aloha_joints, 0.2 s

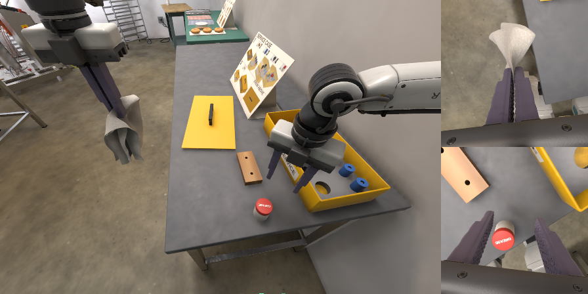R joints 112 44 -111 122 -80 77 109, 374 -168 121, 1 -1 -100, -57 -82 0, 62. L joints 124 44 -107 92 114 -97 49, 469 243 274, 0 0 -100, 5 -100 0, 4. Torso joints 385. Base. Head 0 48. Camera 149 0 503, 67 0 -74, 0 -100 0
[2.166, 0.766, -1.863, 1.604, 1.992, -1.694, 0.848, 0.03, 1.959, 0.765, -1.941, 2.127, -1.389, 1.352, 1.897, 0.48, 0.385, 0.000, 0.000, 0.000, 0.001, 0.836]

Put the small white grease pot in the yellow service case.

[2.167, 0.767, -1.863, 1.604, 1.992, -1.694, 0.849, 0.00, 1.968, 0.665, -1.920, 2.206, -1.373, 1.315, 2.068, 0.48, 0.385, 0.000, 0.000, 0.000, 0.002, 0.836]
